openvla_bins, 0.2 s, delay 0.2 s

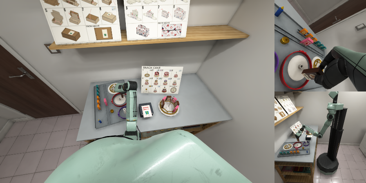R -144 6 875, 9 21 97, -97 -20 13, 4, tips 20 40 148, 22 72 150, 8 54 76, -14 52 68. Base. Head -43 52. Camera 1641, 0 -62 -79

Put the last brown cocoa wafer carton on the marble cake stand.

164 130 120 129 145 150 0 128 128 128 128 128 128 128 128 128 128 128 128 128 128 128 128 128
